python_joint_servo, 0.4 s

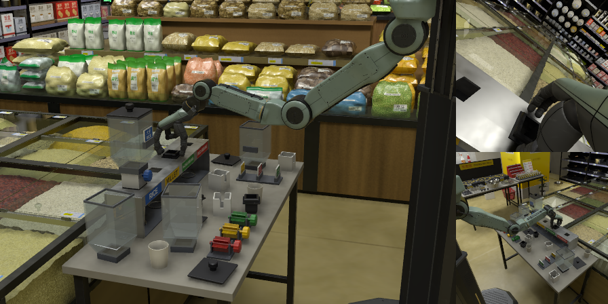R joints 40 44 60 4 -66 -6, 701 -468 877, 2 0 -100, 83 -56 2, 64, tips 19 14 149, 30 97 150, 8 97 150, -14 49 73. Torso joints 603. Base. Camera 1032 1436 1512, -26 -91 -32, -96 28 -1
arm.servo_j([0.690, 0.776, 1.047, 0.077, -1.159, -0.103])
arm.gripper.move(0.064)
arm.move_thumb(0.019, 0.014, 0.149)
arm.move_index(0.030, 0.097, 0.150)
arm.move_middle(0.008, 0.097, 0.150)
arm.move_ring(-0.014, 0.049, 0.073)
torso.move(0.603)
base.move(0.000, 0.000, 0.000)

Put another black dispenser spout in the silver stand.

arm.servo_j([0.691, 0.780, 1.081, 0.082, -1.197, -0.110])
arm.gripper.move(0.065)
arm.move_index(0.030, 0.098, 0.150)
arm.move_middle(0.008, 0.098, 0.150)
arm.move_ring(-0.014, 0.049, 0.079)
